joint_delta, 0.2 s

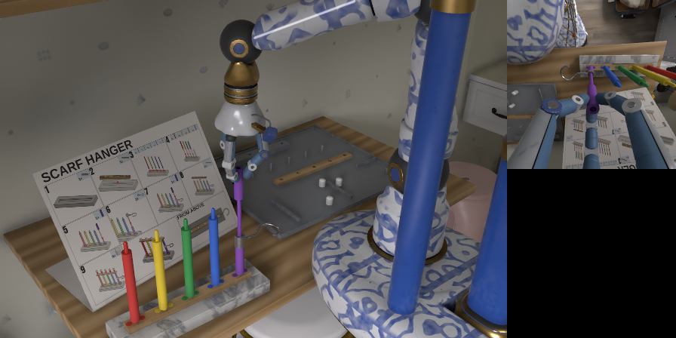R joints 14 -6 64 115 7 67 -12, 256 280 286, 1 2 -100, 51 86 3, 12, tips 0 -12 146, 13 8 146, -12 7 146. Torso joints 587. Base. Camera -531 822 834, 70 -51 -49, -59 -81 0

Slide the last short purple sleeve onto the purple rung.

R500507505504494492507488t500509496i489492493m509496496 B500500500
